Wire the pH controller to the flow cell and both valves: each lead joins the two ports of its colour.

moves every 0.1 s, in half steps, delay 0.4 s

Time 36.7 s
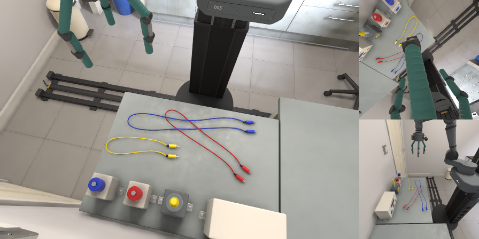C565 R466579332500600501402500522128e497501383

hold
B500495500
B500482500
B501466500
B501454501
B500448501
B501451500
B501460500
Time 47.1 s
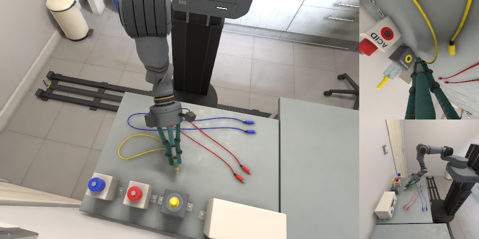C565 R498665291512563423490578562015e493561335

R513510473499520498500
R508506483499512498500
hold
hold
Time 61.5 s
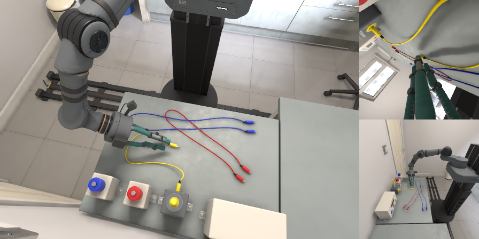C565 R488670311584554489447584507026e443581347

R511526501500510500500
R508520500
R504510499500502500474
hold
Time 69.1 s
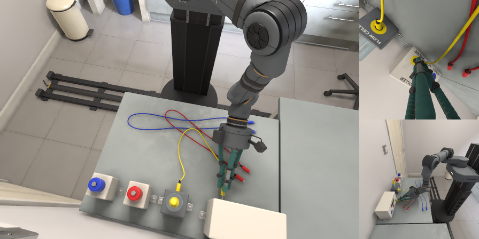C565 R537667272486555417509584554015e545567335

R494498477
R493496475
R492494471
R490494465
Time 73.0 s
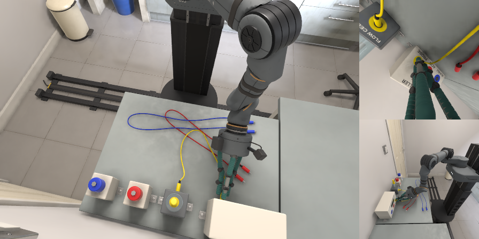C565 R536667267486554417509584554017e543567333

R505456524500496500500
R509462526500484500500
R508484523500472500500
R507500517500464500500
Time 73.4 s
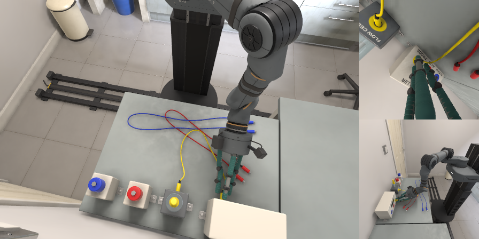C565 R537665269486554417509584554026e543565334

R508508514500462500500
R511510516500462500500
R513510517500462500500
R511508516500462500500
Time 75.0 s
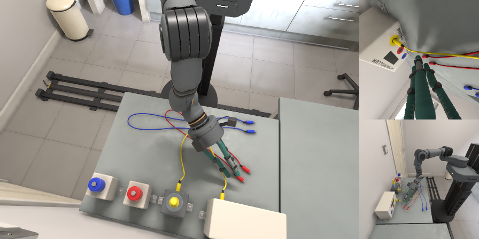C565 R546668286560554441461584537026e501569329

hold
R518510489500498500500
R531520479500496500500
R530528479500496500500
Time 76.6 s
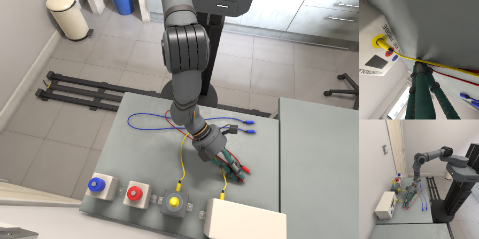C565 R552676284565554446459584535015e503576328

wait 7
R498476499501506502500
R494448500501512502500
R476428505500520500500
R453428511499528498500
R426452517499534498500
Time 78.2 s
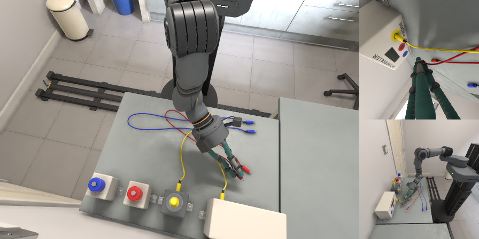C565 R545661285554555436465584542015e504560330

R394498523498536501500
R394498523500536500500
R392498524500536500500
R394498523500536500500
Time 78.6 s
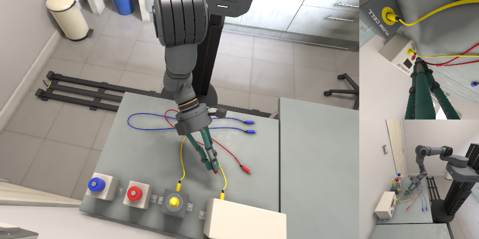C565 R523659289536555424477584550015e498561332

R396500521498536501500
R402508507498534501500
R412516491500532500500
R430526472502528499500
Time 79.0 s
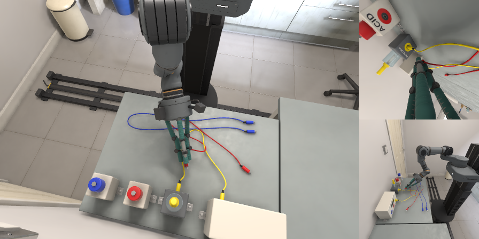C565 R500659295515555418491584554015e490562335

R451532460500522500500
R468532459501516502500
R478524467501510502500
R488512480502506499500
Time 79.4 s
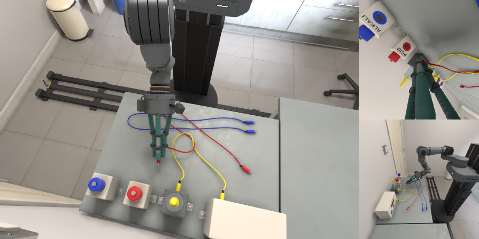C565 R480661295494554416504584554015e484565336

hold
R502500499
hold
hold
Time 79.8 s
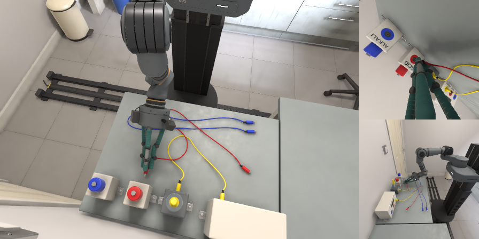C565 R473667287485554417509584553015e484569334

hold
hold
hold
hold
hold
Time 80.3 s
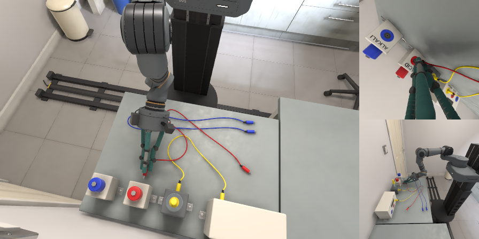C565 R473667287485555418510584554015e484569334

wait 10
R499500496
R500498492
R499498490498498501500
R499500488
R497500488
R496500487
R498500484
R498500484
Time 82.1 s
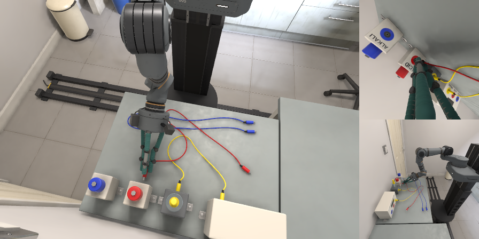C565 R473667285486554417509584553015e483569334

R498498484
R497498480
R497496476500500500500
R496496472
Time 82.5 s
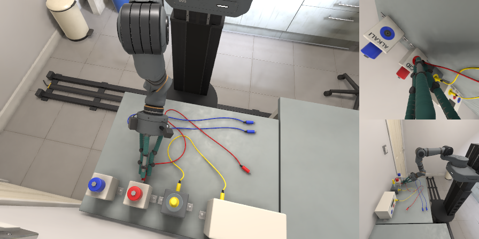C565 R472667282486554417509584553015e482568333

R495496468
R496496470
hold
hold
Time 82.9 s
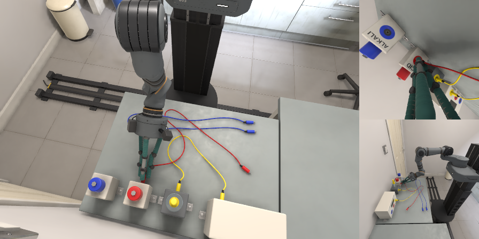C565 R472667280486556418510583555015e482566333

R497496482
R500496492
R500498500
R501500504
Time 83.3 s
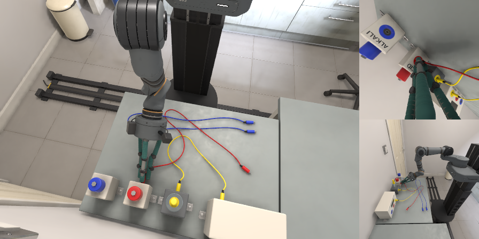C565 R472667280486557419510582556015e482566333

R502500506
hold
hold
hold
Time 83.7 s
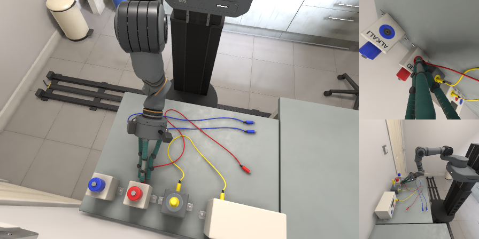C565 R472667280486555418509584554015e482568333

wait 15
R500500500500500500500
hold
hold
hold
R501500504500500500511
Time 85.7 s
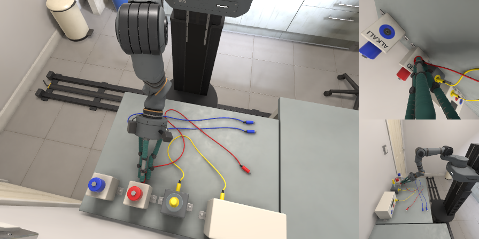C565 R472667280486554417509584553015e482568333

hold
R501500504
R501496504
R506474515
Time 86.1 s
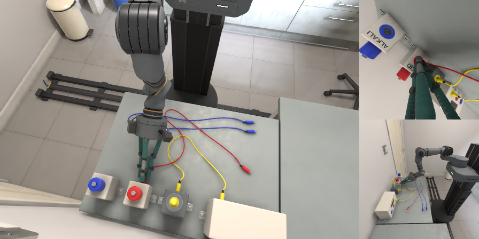C565 R472667280486554417509584553015e482568333

R517454524500496500500
R551462525500484500500
R584480520500470500500
R606494514500464500500
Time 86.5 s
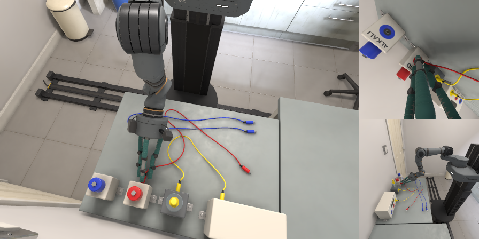C565 R472666281486554417509584553026e483566333

R611500513500462500500
R612504514500462500500
R610504513500460500500
R610504513500460500500
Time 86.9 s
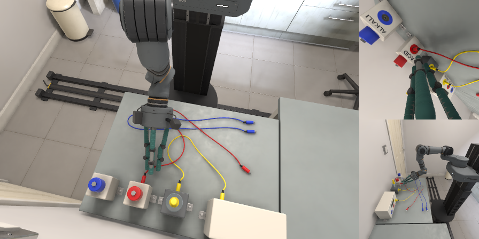C565 R485659286498554416501584554026e488561334

R610504513500462500500
R610504515500462500500
R610504515500460500500
R604510515500462500500
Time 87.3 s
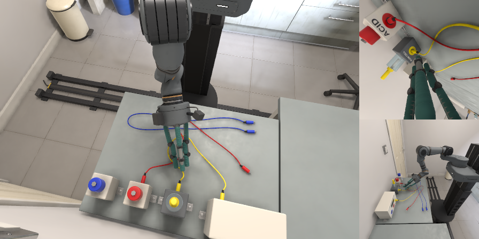C565 R509660289521554419486584553026e496562334

R595516513500464500500
R585526514502464499500
R572534511502466499500
R554532508500474500500
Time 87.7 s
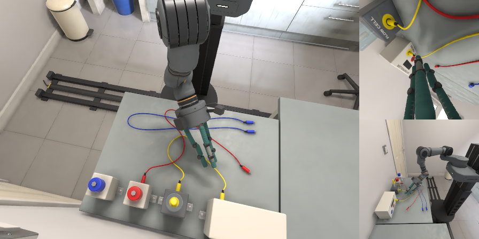C565 R532661292543554428472584546026e504563333

R537526506500480500500
R518514505
hold
hold
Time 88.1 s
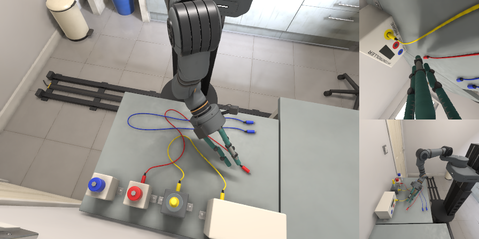C565 R550667294560554441461584538026e507568331

R500500500
R503502497
R515510487500498500500
R525518478500496500500
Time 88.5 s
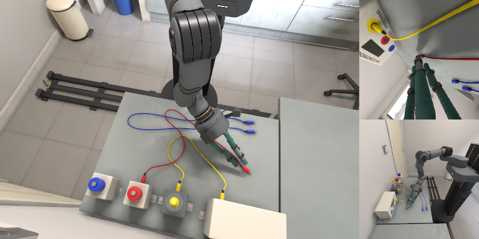C565 R553669295563554445459584535026e507570331

R523524479
R515526486
R507518494500500500500
R502508499500500500474
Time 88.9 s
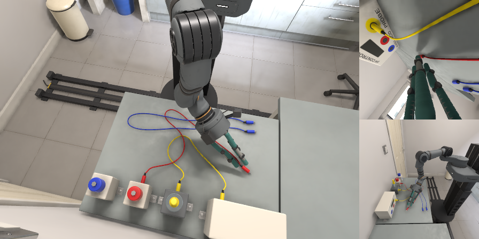C565 R555671294564554446459584535026e509572330

R500506500
R499506498
hold
hold
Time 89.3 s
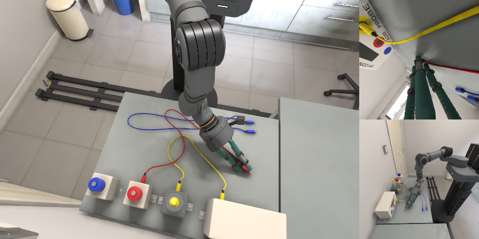C565 R558675291565554446459584534026e510575330

hold
hold
hold
hold
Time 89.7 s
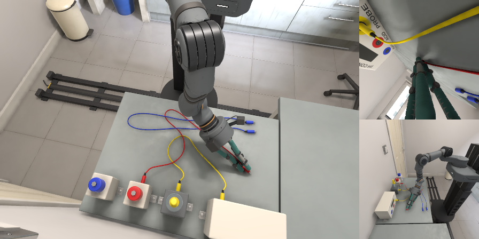C565 R558675291565554446458584535016e510576330

hold
hold
hold
hold
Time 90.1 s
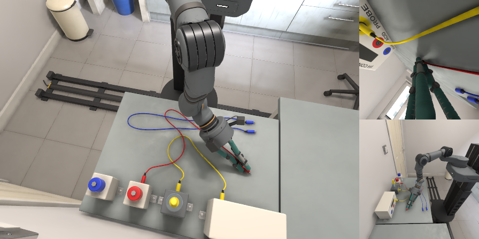C565 R558676291565554446458584535015e510576330

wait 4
R499476498500508500500
R499452496500518500500
R500444492500526500500
R497456488500532500500
R496474485500536500500
R495490481499538498500
R495498481499538498500
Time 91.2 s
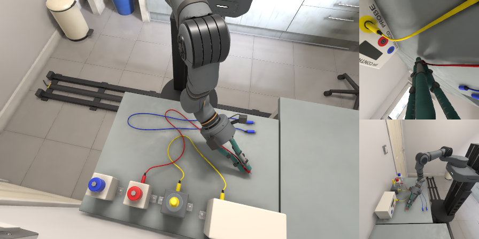C565 R558669290560555441461584538015e516568331

R495500483500538500500
R495500483498538501500
R495500483498538501500
R493500483500538500500
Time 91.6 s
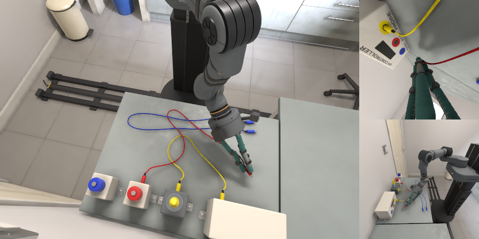C565 R557665287543555428473584547015e529565335

R493500483500538500500
R493502481500536500500
R494502479500536500500
R494506471500534500500
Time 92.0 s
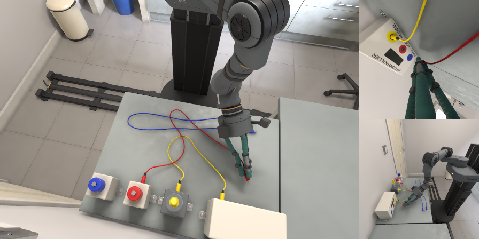C565 R555665283523554419486584552015e542565340

R493508467500530500500
R491510467500524500500
R494508471500518500500
R497504482
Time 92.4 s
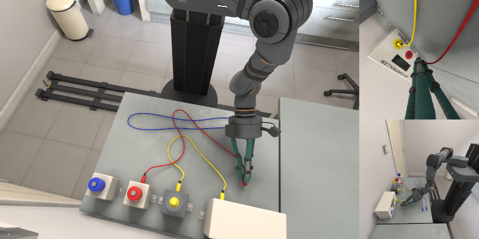C565 R554665278501554416500584554015e552566341

hold
hold
hold
hold
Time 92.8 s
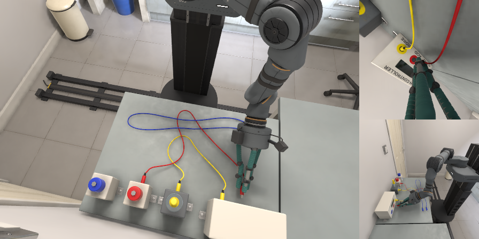C565 R552667271487554417509584553015e555568339

R500500500
hold
hold
hold
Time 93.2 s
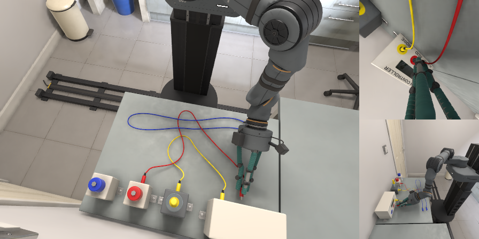C565 R552667271487554417509584553015e555568339

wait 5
R498500494
R499500490500502500500
R499500488
R498500486
R496500485
R496500487
